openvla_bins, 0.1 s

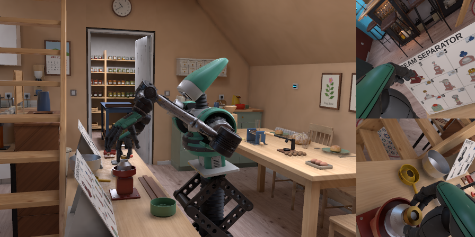R -262 182 1674, -2 99 11, -80 -8 60, 36, tips 17 23 124, 24 74 126, 4 73 125, -10 43 56, -22 42 51. L -206 107 1278, -2 99 13, 89 -4 45, 96, tips 15 12 123, 21 -106 124, 4 -106 125, -13 -107 122, -28 -104 102. Base. Camera 598, 2 -99 -12

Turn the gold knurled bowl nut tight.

127 127 128 128 83 123 109 128 128 128 128 127 128 128 128 128 128 128 130 128 129 128 128 128 128 128 128 128 255 128 128 128 128 128 128 128 128 128 128 128 128 128 128 128 128 128 128
